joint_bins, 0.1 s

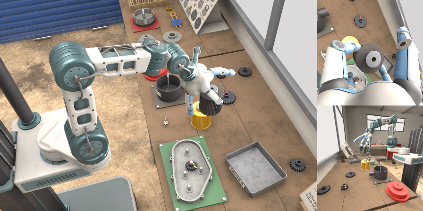R joints 44 -54 -1 116 -3 32 88, 618 -26 241, 52 13 -84, 24 -97 0, 76, tips 0 -47 157, 99 0 156, 0 48 157, -99 0 156. Torso joints 576. Camera 305 -727 1024, 12 66 -74, 96 -25 -7

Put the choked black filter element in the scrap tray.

133 136 136 123 123 126 123 97 128 128 128 128 128 128 128 128 128 128 128 128 128
